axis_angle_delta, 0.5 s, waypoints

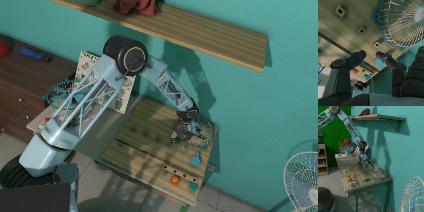R 381 -653 123, 1 -10 -99, 13 -99 10, 26, tips 0 -26 176, 30 124 157, 0 24 178, -30 125 157. Camera -314 -244 1151, 67 -22 -71, -18 -97 14

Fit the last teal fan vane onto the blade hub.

position: -4.9 -8.9 -2.7; rotation: -0.01 -0.01 -1.00 36.3; gripper: 2.6; thumb: 0.0 0.0 0.0; index: 0.0 -0.1 0.0; middle: 0.0 -0.1 0.0; ring: 0.0 -0.1 0.0
